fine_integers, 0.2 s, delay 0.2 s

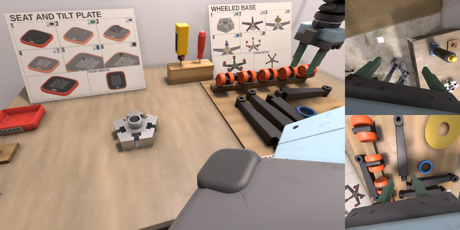R 187 -730 133, 1 0 -100, -82 57 -1, 48. L 502 265 275, 0 -1 -100, 44 -90 1, 110. Base. Head -52 40. Camera 206 -67 362, 47 -60 -65, -79 -62 0
18743,-72955,13266,-14467,27805,-64,4752,50222,26478,27465,30562,7000,37,11000,0,0,0,-9078,7051

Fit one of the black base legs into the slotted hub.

17068,-74712,8437,-12420,28743,-15,4752,50236,26440,27476,30568,7009,36,11000,-2,0,0,-9076,7049
